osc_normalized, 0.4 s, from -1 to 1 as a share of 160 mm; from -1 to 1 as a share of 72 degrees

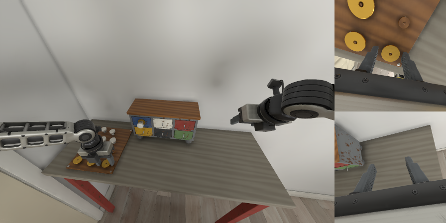R 472 -216 236, 56 2 -83, 5 -100 0, 62. L 339 330 29, 0 0 -100, 18 -98 0, 50. Base. Camera 125 14 526, 78 12 -62, 16 -99 0

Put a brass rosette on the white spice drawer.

[0.000, 0.000, 0.000, 0.000, 0.000, 0.000, -0.14, 0.001, -0.001, -0.007, 0.000, 0.000, 0.000, 0.50, 0.000, 0.000, 0.000]
